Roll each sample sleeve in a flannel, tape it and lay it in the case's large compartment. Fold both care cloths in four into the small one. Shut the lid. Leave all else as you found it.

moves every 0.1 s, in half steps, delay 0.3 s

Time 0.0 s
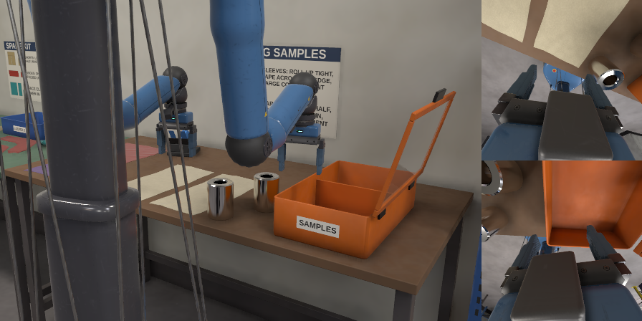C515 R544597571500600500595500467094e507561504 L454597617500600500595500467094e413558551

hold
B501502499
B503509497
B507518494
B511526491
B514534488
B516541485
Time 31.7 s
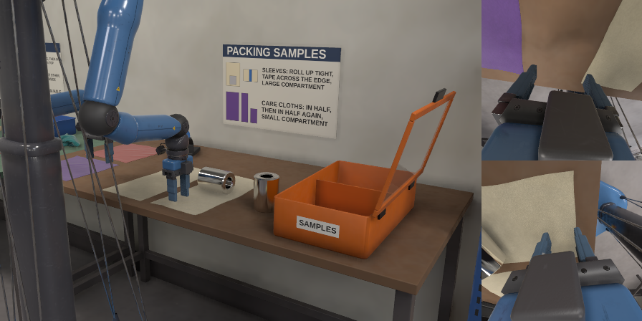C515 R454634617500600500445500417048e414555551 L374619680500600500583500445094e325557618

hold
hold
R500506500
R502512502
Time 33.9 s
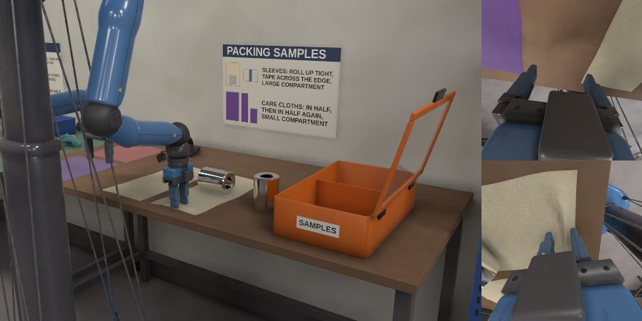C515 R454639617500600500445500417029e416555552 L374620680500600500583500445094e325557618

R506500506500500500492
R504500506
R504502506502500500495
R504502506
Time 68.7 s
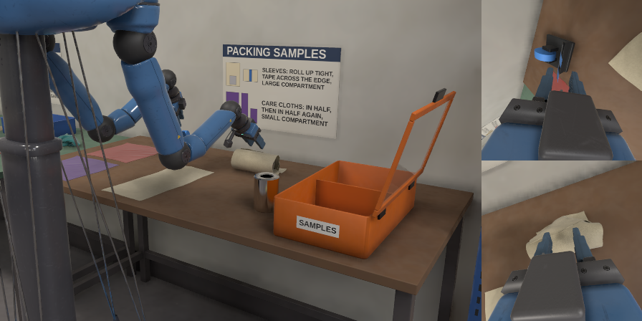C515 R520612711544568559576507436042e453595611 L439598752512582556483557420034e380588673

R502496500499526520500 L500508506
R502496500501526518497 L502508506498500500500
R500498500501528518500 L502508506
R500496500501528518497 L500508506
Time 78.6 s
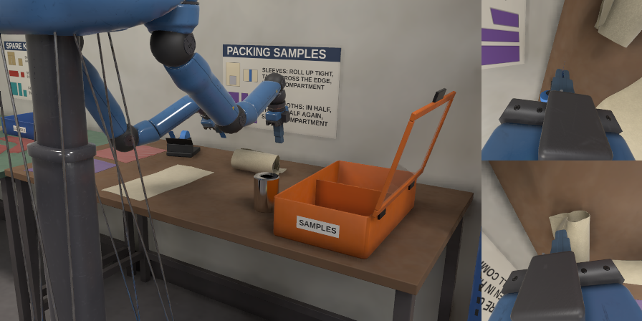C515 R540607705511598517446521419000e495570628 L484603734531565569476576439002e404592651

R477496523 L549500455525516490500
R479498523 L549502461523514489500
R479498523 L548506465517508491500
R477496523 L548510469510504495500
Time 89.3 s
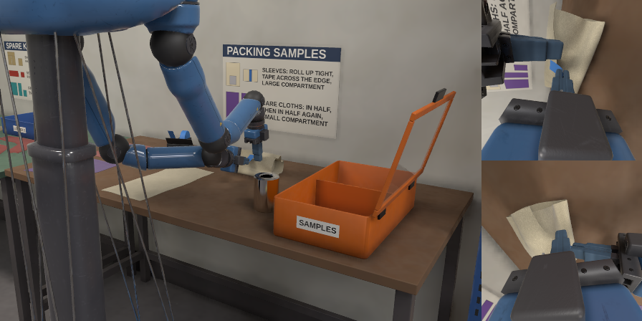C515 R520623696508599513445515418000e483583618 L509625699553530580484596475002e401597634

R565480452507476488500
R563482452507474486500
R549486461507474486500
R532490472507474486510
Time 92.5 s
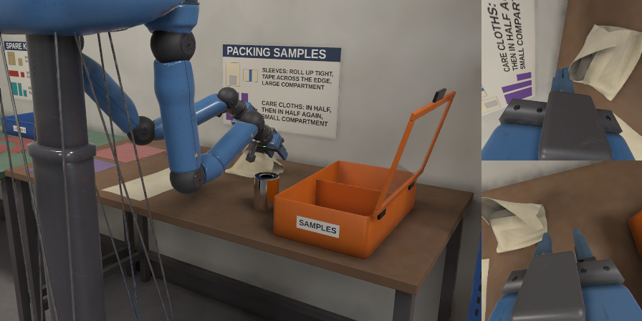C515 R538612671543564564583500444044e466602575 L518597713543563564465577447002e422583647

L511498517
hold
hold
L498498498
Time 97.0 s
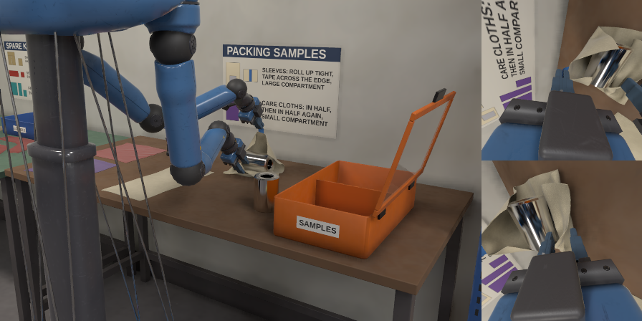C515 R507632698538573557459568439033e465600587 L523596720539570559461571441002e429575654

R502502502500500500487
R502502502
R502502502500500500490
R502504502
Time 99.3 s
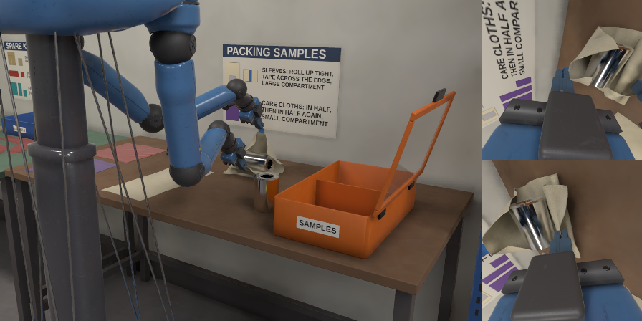C515 R506630695538573557459568439002e464600585 L523596720539570559461571441002e429575654

R490480473
R490480475
R491480477
R491482479
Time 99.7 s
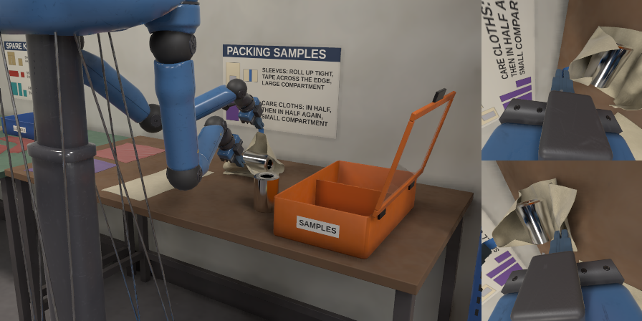C515 R504625689538573557459568439002e463601580 L523596720539570559461571441002e429575654

R491482481
R493482482
R495482484
R495484486
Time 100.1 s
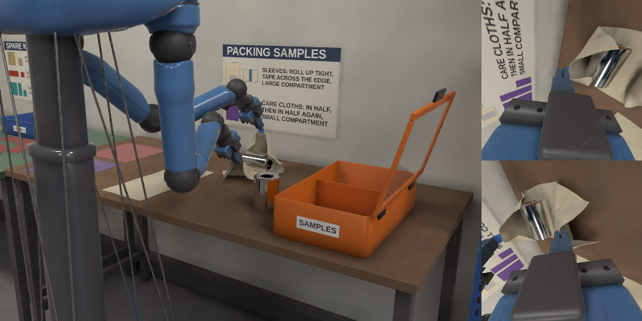C515 R502621684538573557459568439002e462602576 L523596720539570559461571441002e429575654

R497490492
hold
hold
hold
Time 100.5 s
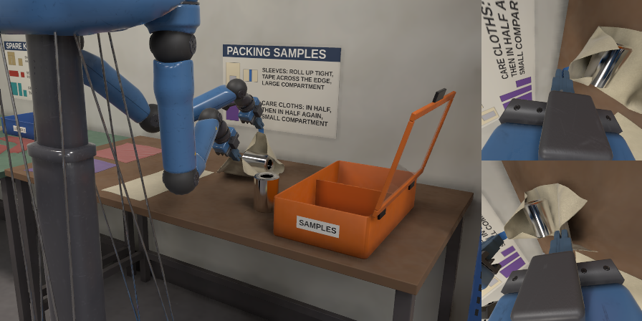C515 R500617680538573557459568439002e461602574 L523596720539570559461571441002e429575654

hold
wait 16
R493508490504500498500 L502500500498500502500
R485518479508500497500 L502500502496500502500
R482520473508500495500 L498498498496500502500
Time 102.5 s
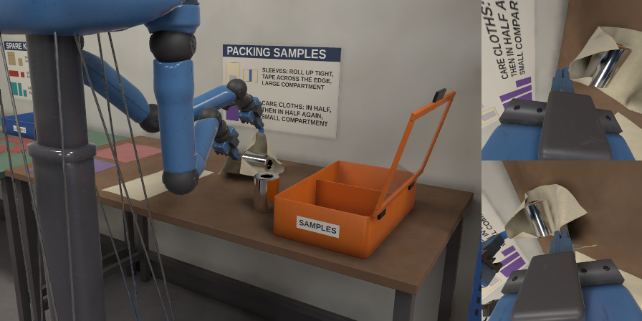C515 R500617680538573557459568439002e461602574 L523596720539570559461571441002e429575654

R480520471508500493500 L496498494496500504500
R478522467510500493500 L495498492496500504500
R474520464508500495500 L493498490496500502500
R476512466504500496500 L489498483496500502500
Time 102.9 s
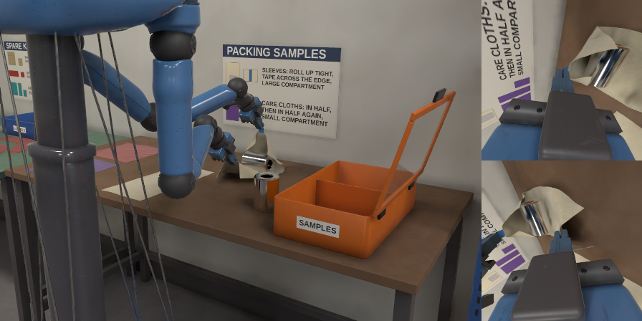C515 R497620675540569560462572443002e460602566 L523596720538573557460569440002e430574654

R480504469 L487498479496500504500
R480500469 L485500477496500504500
R480498469 L483500477496500502500
R478498467 L485500481496500502500
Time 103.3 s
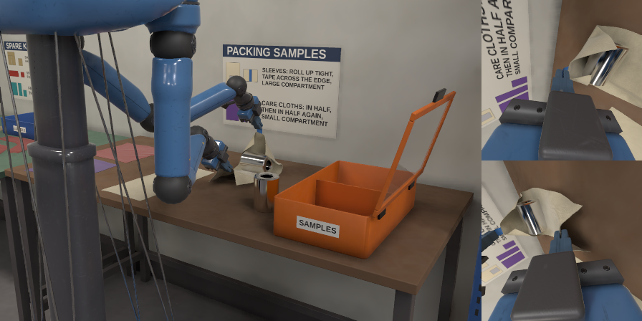C515 R492624668543564564465577447002e458601554 L521596717537575555458566438002e430575654

R476498464 L489500483496500504500
R474500462 L489502483496500504500
R474500462 L489504483496500504500
R476498462 L489504483496500504500
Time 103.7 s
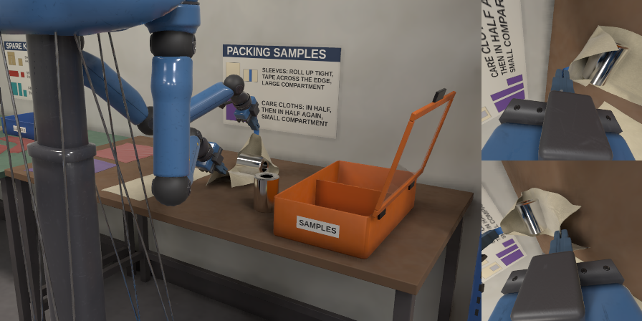C515 R488624661543564564464577447002e459600546 L518596713535577553457563436002e428577652

R476498462 L489504483496500502500
R474500464498500502500 L489506483496500502500
R476500464496500504500 L489506485496500504500
R478500465496500504500 L491506487496500504500
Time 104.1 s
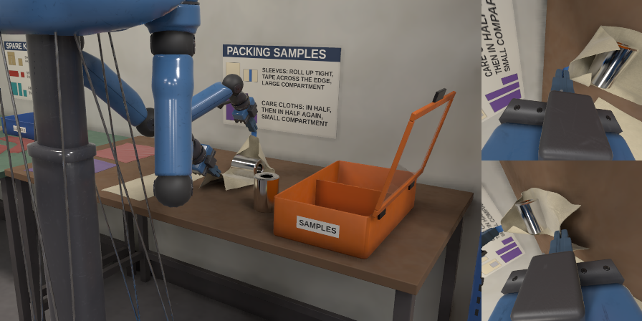C515 R482624653543564564464577447002e461597538 L516597709533580550456560434002e427578651

R478498469496500504500 L493510488
R480498471494500504500 L495510490496500502500
R482498473494500504500 L494510494496500504500
R484500475494500504500 L496512498496500504500
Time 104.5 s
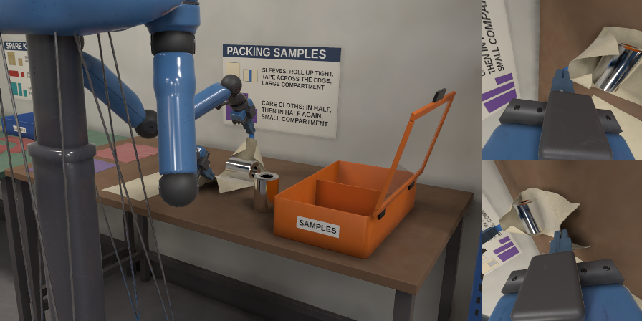C515 R477624645541567562463574445002e465594531 L514598706532582548454557432002e426579650

R485500479496500504500 L500514500496500502500
R487500483496500504500 L502512502496500502500
R491500485494500504500 L504514504496500502500
R493498490494500504500 L505516508496500504500
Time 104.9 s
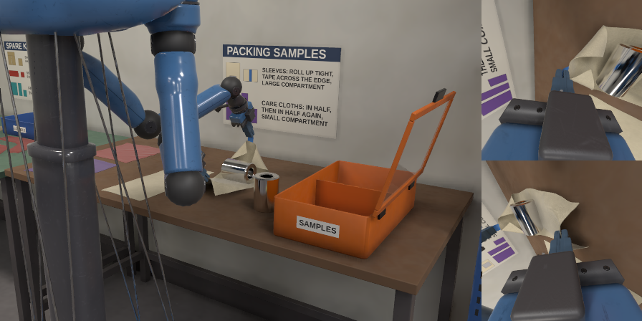C515 R474624640539570559461571442002e469593529 L513601705530584545453554430002e426580650

R494498494496500504500 L507516512496500504500
L511520517496500502500
R500500498498500500500 L513524521496500502500
L513526521496500502500
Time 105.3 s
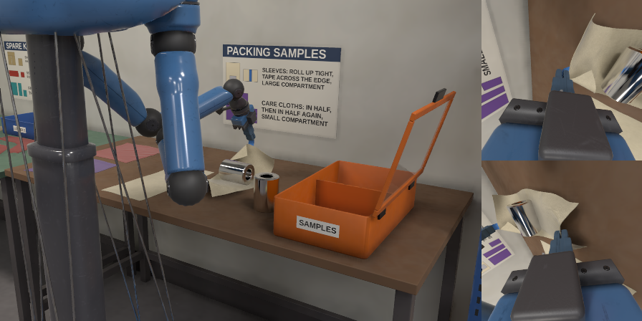C515 R472624637537574556459568439002e471592528 L514605707528586543452551429002e427578651

L513526519496500502500
L511528517496500502500
L511528517496500502500
L511532517496500504500
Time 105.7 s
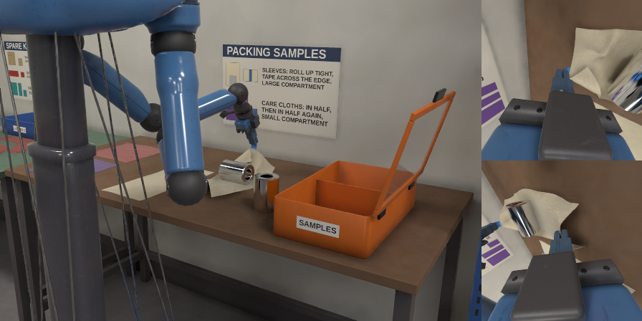C515 R472624637537574556459567438002e471593528 L517611711527588540451548427002e430574654

L511532517
L509534513496500502500
L505532510496500502500
L504518506
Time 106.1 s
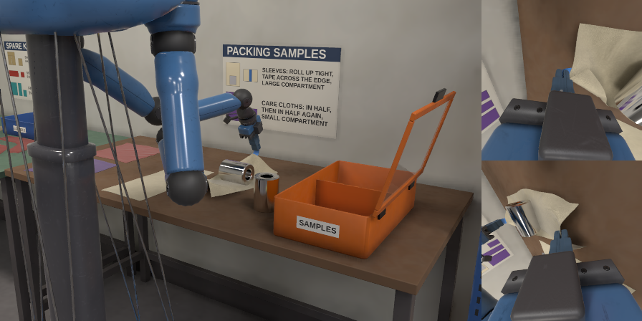C515 R472624637537574556459567438002e471593528 L519618715524590537450544425002e433569658

hold
hold
hold
hold
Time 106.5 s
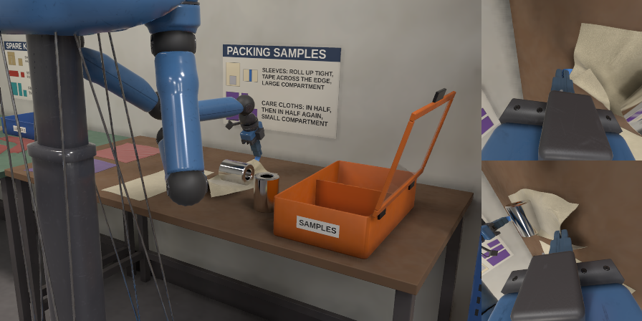C515 R472624637537574556459567438002e471593528 L521623717524591535450542425002e436565660

hold
L494512500502500500500
L488524501504500498500
L486528499506500496500
L486526497506500494500
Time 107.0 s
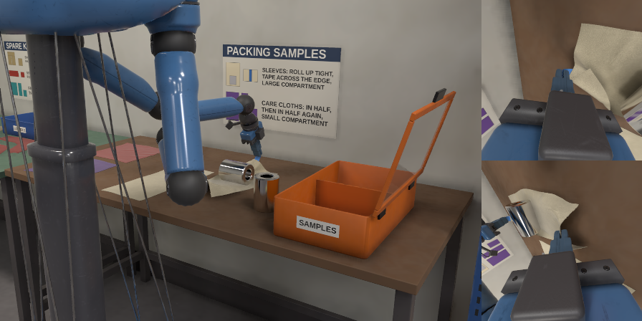C515 R472624637537574556459567438002e471593528 L521623717524590536450543425002e436565660

L486524495504500496500
L486522495504500498500
L488518493504500498500
L490516493504500498500
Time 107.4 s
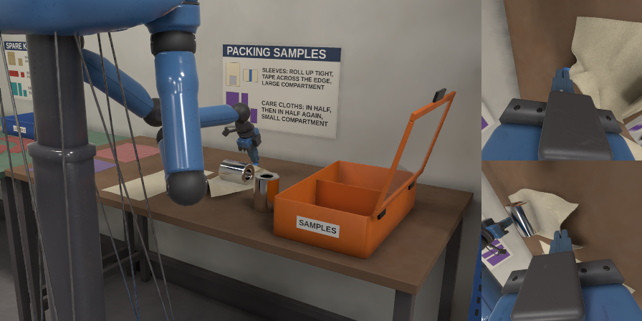C515 R472624637537574556459567438002e471593528 L518630717526588539451547427002e432571658

L494506498502500498500
hold
hold
hold
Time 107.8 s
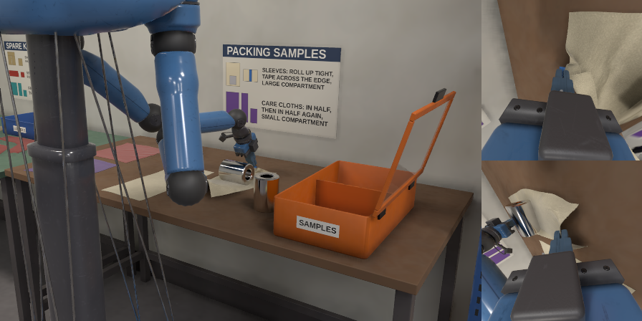C515 R472624637537574556459567438002e471593528 L515634716527587542452550428002e428575656

hold
R505484508504500498500 L504484498494500504500
R511468517508500495500 L508470499490500507500
R515464523510500493500 L510464499487500509500
R518466529510500493500 L510466499485500509500
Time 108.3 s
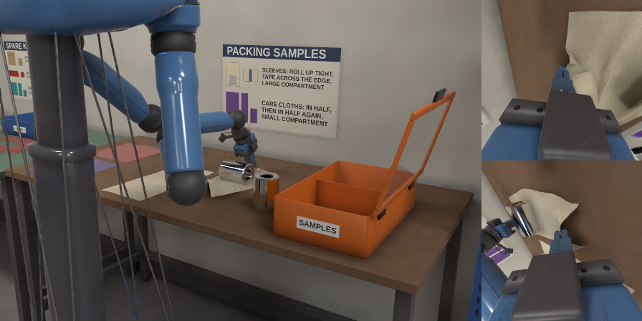C515 R472624638537574556459567438002e471593528 L515634716527587541452549428002e428575656

R522468533510500493500 L510464501485500509500
R524470536510500493500 L508464499485500509500
R526470540510500495500 L508464499487500509500
R531468544508500495500 L508466499488500507500
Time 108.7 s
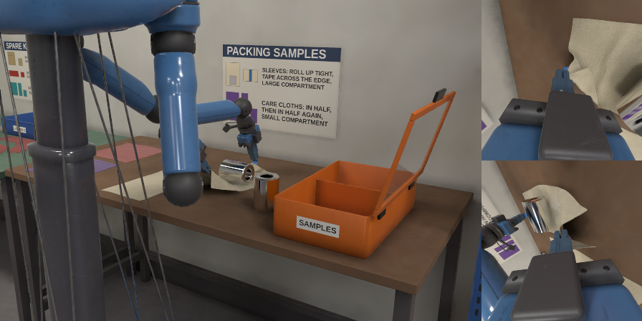C515 R476616643541568561463574444002e468594530 L518626715521592532449539423002e433568659

R537468552508500495500 L504478498
R538470559508500495500 L500494500498500502500
R538476561506500494500
R538484559506500494500
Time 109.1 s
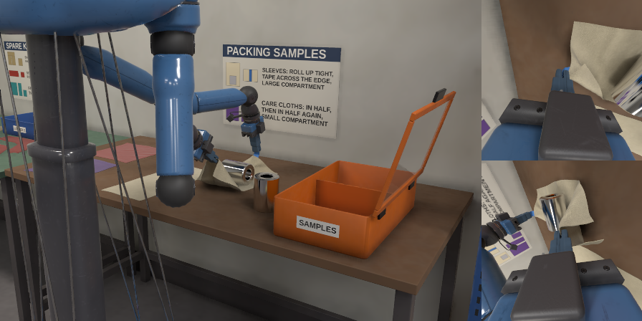C515 R482609653544561566466579449002e463597537 L520618715516596523447528420002e439557664

R539494555506500496500
R539500555
R537504552
R535506552
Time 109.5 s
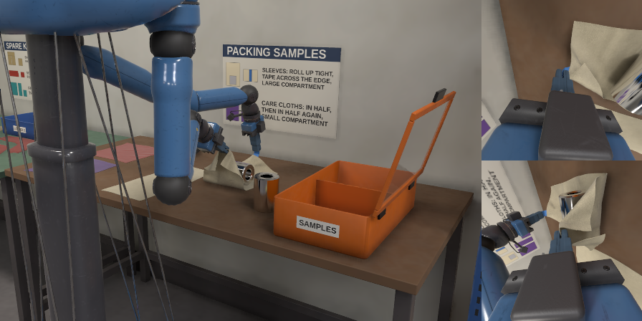C515 R491605666546556569469583453002e459600550 L519618715515596523447528420002e440556664

R533508548502500498500
R529510542
R524512536500500500500
R522516531498500502500
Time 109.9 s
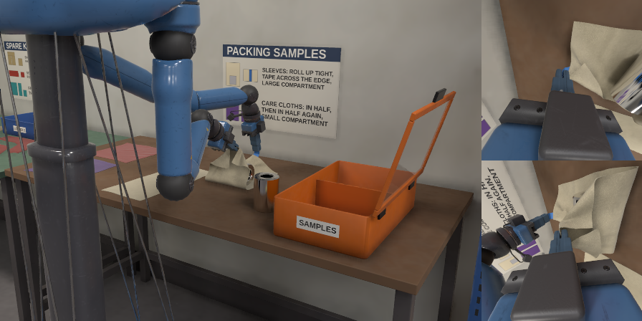C515 R499606678546555569469583454002e459602562 L519618715515596523447528420002e440556664

R518522527496500502500
R517526523496500502500
R515526521498500504500
R513524517498500504500
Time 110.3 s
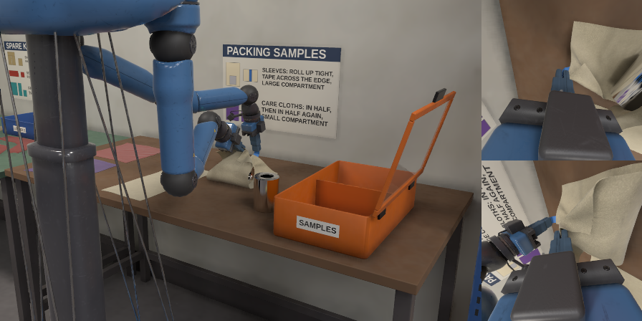C515 R505610686546556569469583453002e461602571 L519618715515596523447528420002e440556664

R509522515496500502500
R507522512496500502500
R505520508496500502500
R504516506498500502500
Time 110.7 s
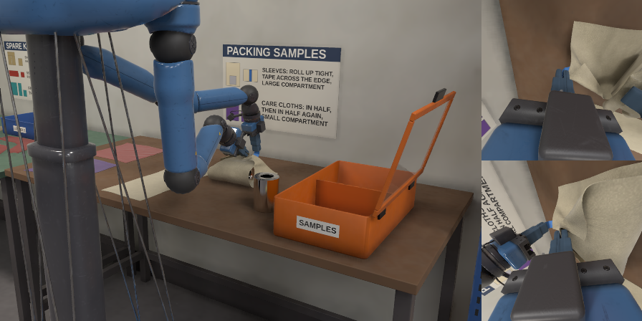C515 R508616690544559567467581451002e462602576 L519618715515596523447528420002e440556664

R502510504
hold
hold
hold
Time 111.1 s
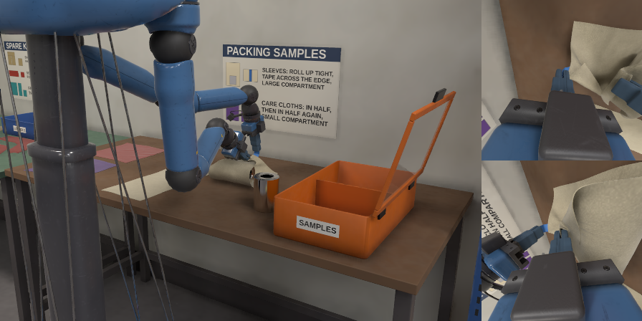C515 R509620692544561566466579449002e463601578 L519618715515596523447528420002e440556664

hold
hold
hold
hold
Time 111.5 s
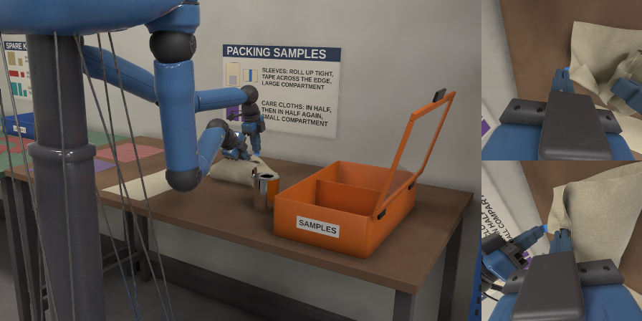C515 R509620693544561566466579449002e463601578 L519618715515596523447528420002e440556664

hold
hold
hold
hold
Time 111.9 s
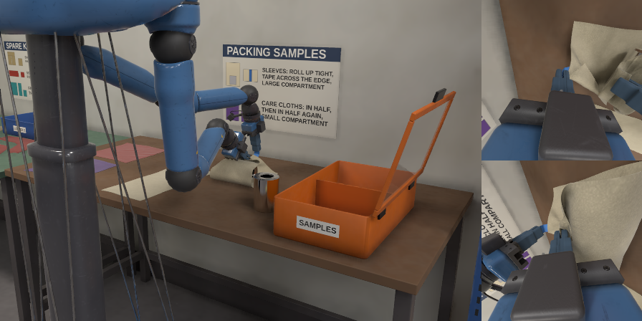C515 R509620692544561566466579449002e463601578 L519618715515596523447528420002e440556664

hold
R502498500498500500510
R502498500498500500520
R502494504
